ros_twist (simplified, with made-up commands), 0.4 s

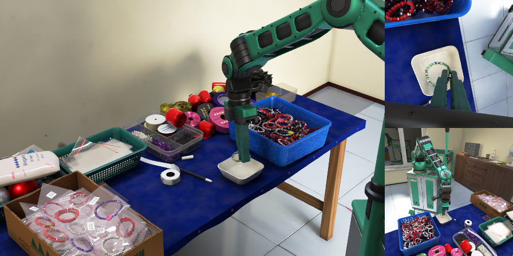R 761 403 622, -22 -9 -97, -90 -37 24, 7. Camera -621 516 1509, 87 2 -49, 2 -100 -1

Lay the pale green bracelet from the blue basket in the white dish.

twist: {linear: {x: -0.008, y: 0.007, z: -0.081}, angular: {x: 0.00, y: 0.00, z: 0.00}}
gripper: {position: 0.007}
